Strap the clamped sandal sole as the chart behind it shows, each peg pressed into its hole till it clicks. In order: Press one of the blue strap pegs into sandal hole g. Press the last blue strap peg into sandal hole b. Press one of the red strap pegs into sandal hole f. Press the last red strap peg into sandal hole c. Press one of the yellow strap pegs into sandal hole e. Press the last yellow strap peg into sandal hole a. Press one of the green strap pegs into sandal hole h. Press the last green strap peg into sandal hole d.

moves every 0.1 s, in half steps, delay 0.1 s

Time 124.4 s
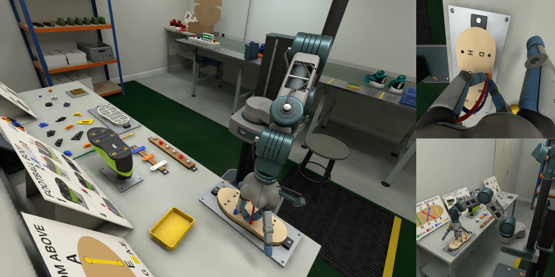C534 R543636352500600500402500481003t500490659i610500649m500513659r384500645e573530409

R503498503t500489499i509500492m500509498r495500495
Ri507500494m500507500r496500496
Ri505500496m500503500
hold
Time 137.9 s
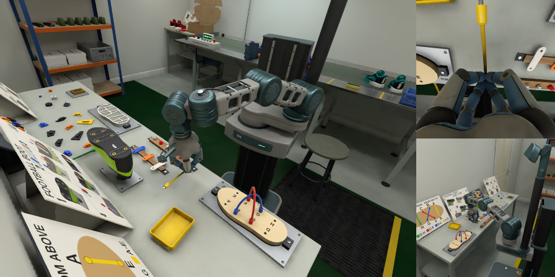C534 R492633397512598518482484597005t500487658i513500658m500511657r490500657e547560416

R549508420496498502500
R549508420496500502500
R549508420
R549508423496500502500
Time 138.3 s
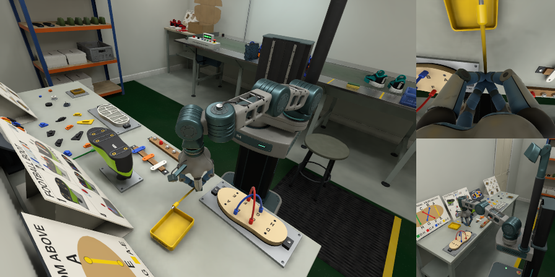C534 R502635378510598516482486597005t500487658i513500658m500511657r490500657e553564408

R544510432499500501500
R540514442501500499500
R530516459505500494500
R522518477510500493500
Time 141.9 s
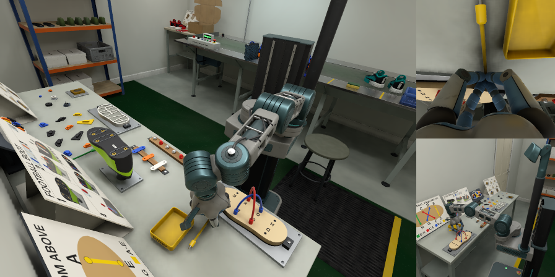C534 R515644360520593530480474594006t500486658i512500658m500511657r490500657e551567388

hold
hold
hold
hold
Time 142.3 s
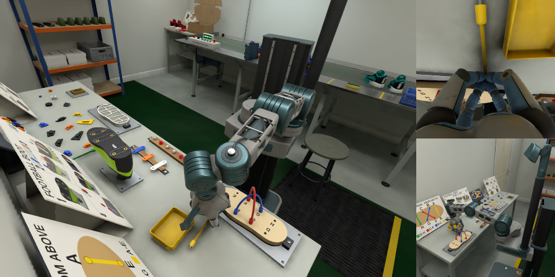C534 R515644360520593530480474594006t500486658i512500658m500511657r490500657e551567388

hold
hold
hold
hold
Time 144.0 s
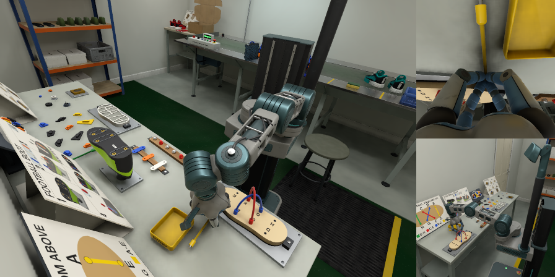C534 R515644360520593530480474594006t500486659i512500658m500511657r490500657e551567388

R501508501
R500508500m500493497
Rt500504497i495500496m500497498r504500497
R501508501t500498498i503500498m500504500r496500499
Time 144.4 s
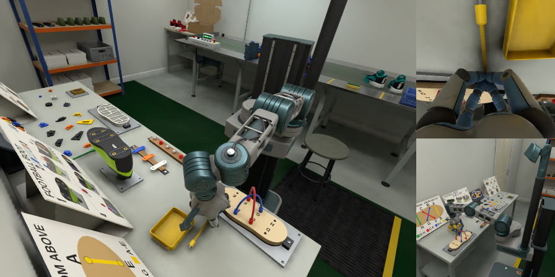C534 R515644359521593530480474594007t500486659i512500658m500511657r490500657e551567387

Rt500495499i507500500m500508501r491500500
Rt500494499i508500500m500509501r490500500
Rt500496500r492500501
Ri503500500m500503500r496500500
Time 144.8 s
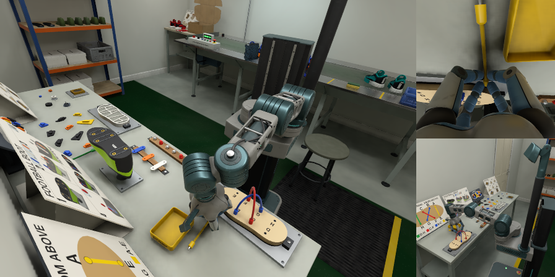C534 R514645359520593530480474594020t500480657i519500657m500519657r481500657e551567387

Rr499500500
hold
R503502503496498502500
R501504501493496505500
R503506500489496506500
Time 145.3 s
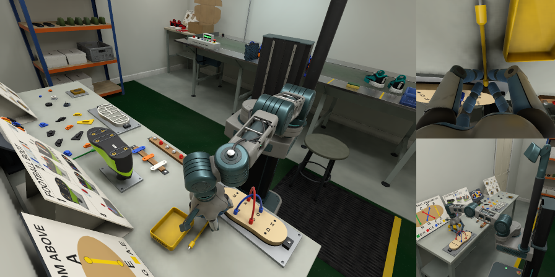C534 R514645359520594529480475595022t500479657i521500657m500521657r479500657e552568388

R501506501488496508500
R503506503488496508500
R503506503488496508500
R501510501490496507500
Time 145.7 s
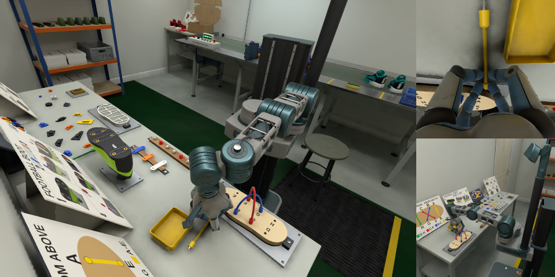C534 R514646358514597522478482596022t500479657i521500657m500521657r479500657e556573392

R503512503493496505500
R503510503
Rm500499500
hold
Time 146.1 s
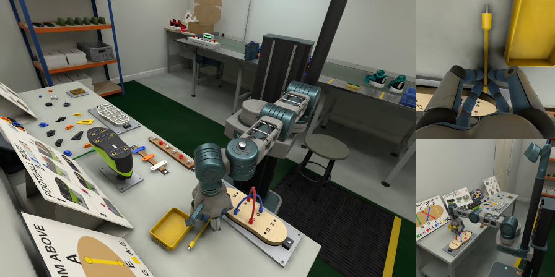C534 R514647358510598517477486596022t500480657i520500657m500521657r479500657e558578395

Rt500501500i498500499m500497499r503500499
Rt500504498i493500497m500492496r507500497
Rt500507497i489500495m500488494r512500495
Rr511500495
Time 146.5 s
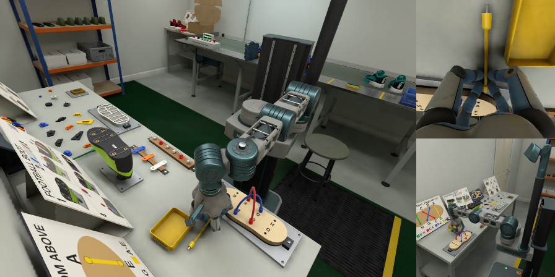C534 R514647358510598517476486596021t500480657i519500656m500521657r480500657e558578395

hold
Ri493500497
hold
hold
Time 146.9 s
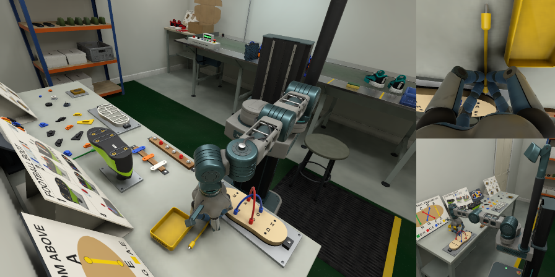C534 R514647358511598517476486596015t500484655i515500655m500519656r482500656e558578395

hold
hold
hold
hold
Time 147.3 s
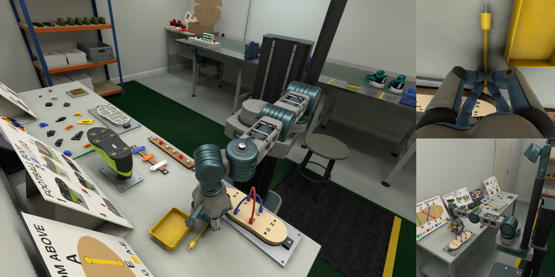C534 R514647358511598517476486596015t500484655i515500655m500519656r482500656e558578395

hold
hold
hold
hold
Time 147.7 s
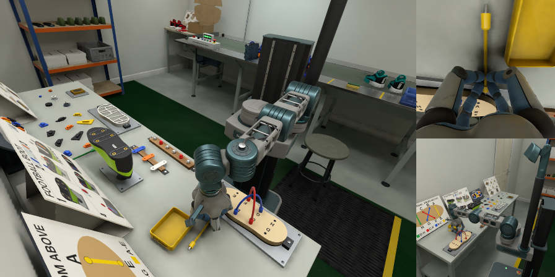C534 R514647358511598517476486596015t500484655i515500655m500519656r482500656e558578395

Rm500489496
hold
hold
Rr510500495
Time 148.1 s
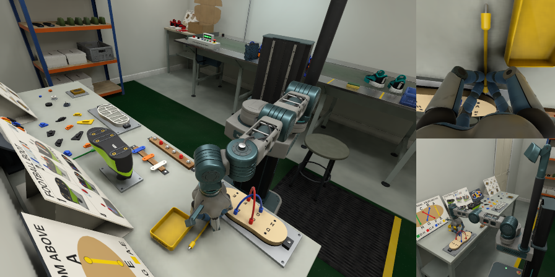C534 R514647358511598517476486596015t500484655i515500655m500519657r482500656e558578395

Rm500489495
hold
hold
hold
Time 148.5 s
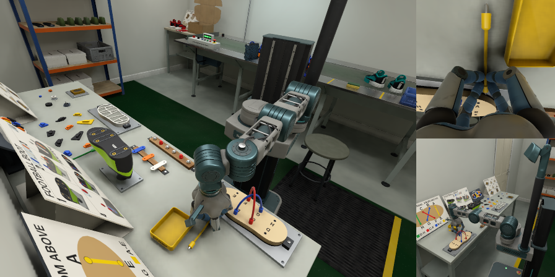C534 R514647358511598517476486596015t500484655i515500655m500519657r482500656e558578395

hold
hold
hold
hold
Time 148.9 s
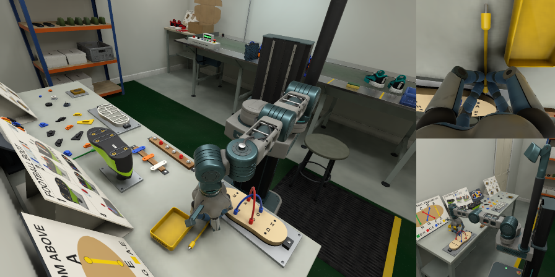C534 R514647358511598517476486596015t500484655i514500655m500519657r482500656e558578395

hold
hold
hold
hold
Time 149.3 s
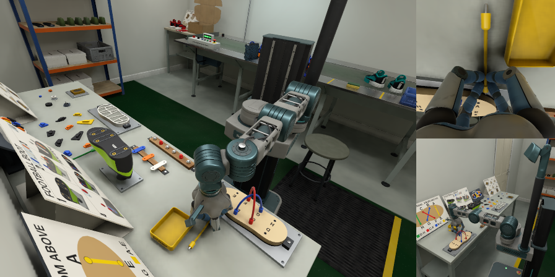C534 R514647358511598517476486596015t500484655i514500655m500519657r482500656e558578395

hold
hold
hold
hold
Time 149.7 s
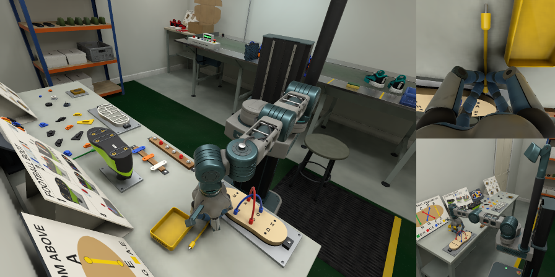C534 R514647358511598517476486596015t500484655i514500655m500519657r482500656e558578395

hold
hold
hold
hold
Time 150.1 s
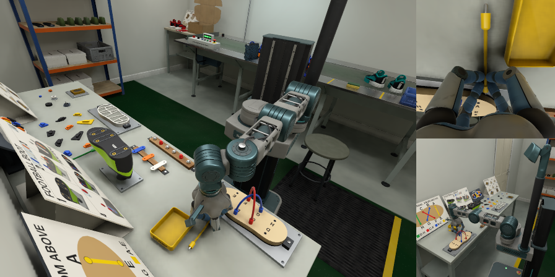C534 R514647358511598517476486596015t500484655i514500655m500519657r482500656e558578395

hold
hold
hold
hold
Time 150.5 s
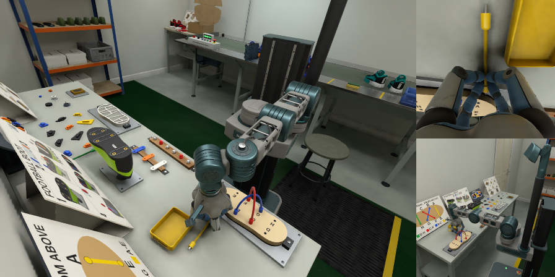C534 R514647358511598517476486596015t500484655i514500655m500519657r482500656e558578395

R503490503
R503476503497500500500
R503460506493498499500
R503448506487494499500
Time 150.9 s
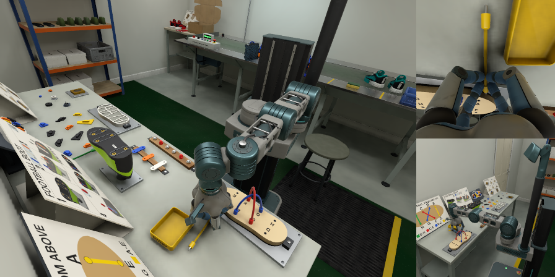C534 R514645358511598516476486596015t500484655i514500655m500519657r482500656e558576395

R503434506480490498500
R503422506476486497500
R502416507472486495500
R502414507470486494500e481492509
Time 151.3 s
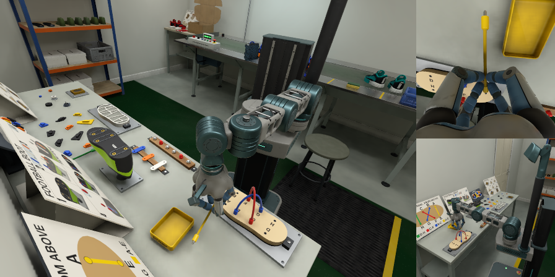C534 R514631358511599504469500595015t500484655i514500655m500519657r482500656e560572401

R505414507470484494500e476480497
R504416504472484495500e477472495
R503422506474486495500
R503430506477488495500
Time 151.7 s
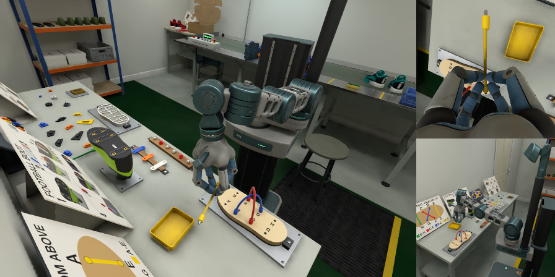C534 R514612358515597483459522589015t500484655i514500655m500519657r482500656e558568406

R503450506481490496500
R503466503487492496500
R503484503
R503496503497500500500e488472472
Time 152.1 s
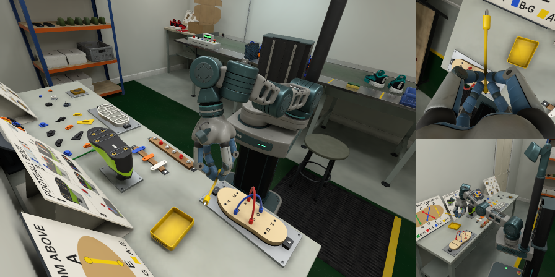C534 R514600358518594471453535581015t500484655i514500655m500519657r482500656e555565409

Re489476474
R504500504500500500500
hold
hold
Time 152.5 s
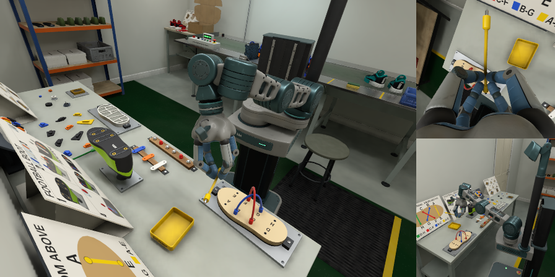C534 R514599358519593469453536581015t500484655i514500655m500519657r482500656e555561408

hold
B499500500
B497500500
B495500500
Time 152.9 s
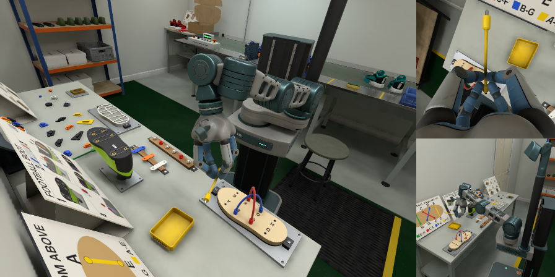C534 R514599358519593470453536581015t500484655i514500655m500519657r482500656e555561408

B494500500
B494500500
B493500500
B491500499
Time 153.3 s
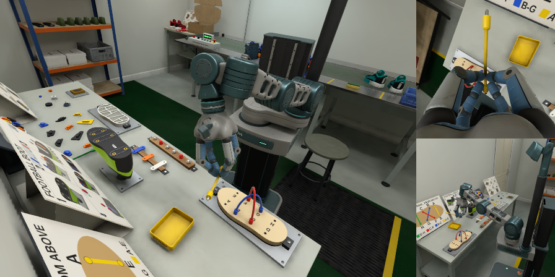C534 R516599360519593470453536581015t500484655i515500655m500519657r482500656e557561410

B490500499
B490500500
B491500500
B491500500
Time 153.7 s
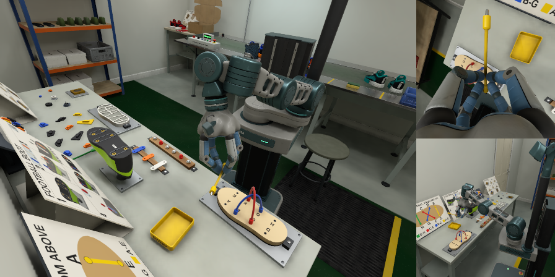C534 R517599363519593470453536581015t500484655i515500655m500519657r482500656e559561414

B490500500
B490500500
B491500500
B493500500
